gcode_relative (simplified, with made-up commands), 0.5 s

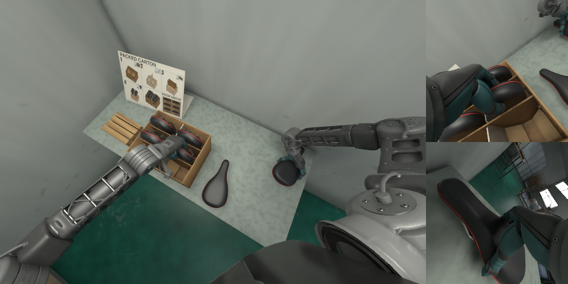R 164 -492 33, -13 31 -94, -93 -38 1, 96, tips 15 -18 120, 21 107 124, 4 108 125, -13 111 119. L 470 -14 244, 2 -3 -100, -50 86 -3, 30, tips 15 -22 124, 24 -67 126, 6 -67 125, -11 -43 56. Base. Head -30 68. Camera 209 -29 896, 32 -19 -93, -50 -86 0

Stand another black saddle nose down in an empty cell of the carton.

T1 G91 G1 X0.0 Y0.0 Z0.0 A0.0 B0.0 C0.0 S94.0
T1 M100 (thumb) 0.1 5.0 -1.5
T1 M100 (index) -0.2 -2.7 -0.3
T1 M100 (middle) -0.1 0.7 -0.8
T1 M100 (ring) 0.0 -3.2 1.4
T2 G91 G1 X-0.3 Y0.9 Z-0.4 A0.0 B0.0 C0.0 S14.7
